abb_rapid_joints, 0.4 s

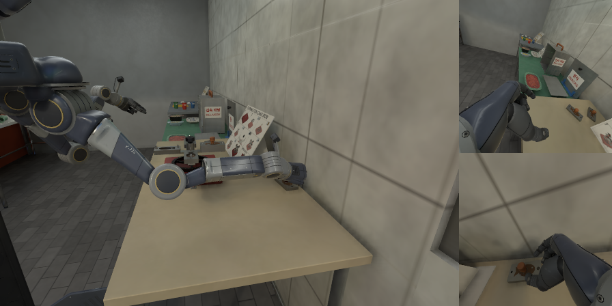R joints 57 56 -29 36 71 -40 12, 652 -595 78, 68 46 -57, 56 -83 0, 25, tips 15 19 124, 15 75 125, 6 43 74, -10 40 66, -21 39 59. L joints 10 39 -2 102 3 -78 66, 636 244 251, 66 -49 -58, -60 -80 0, 48, tips 14 -4 124, 15 -90 126, 6 -44 74, -10 -40 66, -21 -39 59. Torso joints 539. Base. Camera -161 -855 443, 79 52 -33, 56 -83 0
T_ROB_R: MoveAbsJ [56.5,55.8,-29.0,36.2,70.6,-39.6,11.8], vmax, fine, tool0;
T_ROB_R: g_MoveTo 24.8;
T_ROB_R: Set_thumb [15.1,19.1,124.3];
T_ROB_R: Set_index [15.0,74.6,125.4];
T_ROB_R: Set_middle [6.4,43.1,73.9];
T_ROB_R: Set_ring [-9.7,40.1,66.1];
T_ROB_R: Set_little [-21.4,39.3,59.3];
T_ROB_L: MoveAbsJ [9.7,38.9,-1.7,101.9,2.7,-78.0,66.4], vmax, fine, tool0;
T_ROB_L: g_MoveTo 48.0;
T_ROB_L: Set_thumb [14.5,-3.7,124.5];
T_ROB_L: Set_index [14.7,-89.8,125.7];
T_ROB_L: Set_middle [6.4,-43.6,73.9];
T_ROB_L: Set_ring [-9.8,-40.3,66.2];
T_ROB_L: Set_little [-21.4,-38.7,59.4];
Set_torso [539.3];
Set_base [0.0,0.0,0.0];

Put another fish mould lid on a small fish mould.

T_ROB_R: MoveAbsJ [46.4,60.4,-23.6,19.4,77.8,-32.6,-0.4], vmax, fine, tool0;
T_ROB_R: g_MoveTo 16.2;
T_ROB_R: Set_thumb [15.1,27.0,124.3];
T_ROB_R: Set_index [15.0,66.6,125.4];
T_ROB_R: Set_middle [6.5,43.1,74.0];
T_ROB_R: Set_ring [-9.8,40.4,65.5];
T_ROB_R: Set_little [-20.9,39.3,59.4];
T_ROB_L: MoveAbsJ [9.7,38.8,-1.7,102.0,2.7,-78.0,66.4], vmax, fine, tool0;
T_ROB_L: Set_thumb [14.5,-3.8,124.5];
T_ROB_L: Set_index [15.1,-89.4,125.6];
T_ROB_L: Set_middle [6.2,-43.7,73.5];
T_ROB_L: Set_ring [-9.8,-40.3,66.3];
T_ROB_L: Set_little [-21.2,-38.7,59.5];
Set_base [0.0,0.1,0.0];
